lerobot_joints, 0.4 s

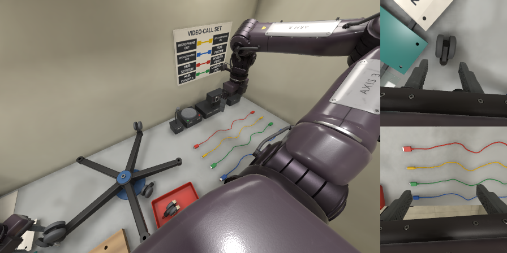R joints 2 121 -9 101 -78 29 101, 374 -515 309, 0 0 -100, 0 -100 0, 110. L joints 77 64 -91 92 -79 -5 -32, 462 367 96, -2 0 -100, 51 -86 -1, 52. Torso joints 775. Base. Camera 114 -50 686, 52 -43 -74, -63 -77 0
{"right_j1.pos": 2.2, "right_j2.pos": 120.8, "right_j3.pos": -9.0, "right_j4.pos": 100.5, "right_j5.pos": -77.6, "right_j6.pos": 29.1, "right_j7.pos": 100.7, "right_grip.pos": 100, "left_j1.pos": 77.1, "left_j2.pos": 64.2, "left_j3.pos": -90.8, "left_j4.pos": 91.5, "left_j5.pos": -78.7, "left_j6.pos": -5.3, "left_j7.pos": -32.4, "left_grip.pos": 48, "t1.pos": 774.8, "forward.pos": 0.0, "left.pos": 0.0, "turn_left.pos": 0.0}

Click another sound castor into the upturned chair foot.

{"right_j1.pos": 2.1, "right_j2.pos": 120.8, "right_j3.pos": -9.0, "right_j4.pos": 100.5, "right_j5.pos": -77.6, "right_j6.pos": 29.1, "right_j7.pos": 100.7, "right_grip.pos": 100, "left_j1.pos": 72.8, "left_j2.pos": 62.7, "left_j3.pos": -92.1, "left_j4.pos": 88.6, "left_j5.pos": -72.3, "left_j6.pos": -7.1, "left_j7.pos": -35.8, "left_grip.pos": 48, "t1.pos": 774.7, "forward.pos": -0.1, "left.pos": 0.2, "turn_left.pos": 0.0}
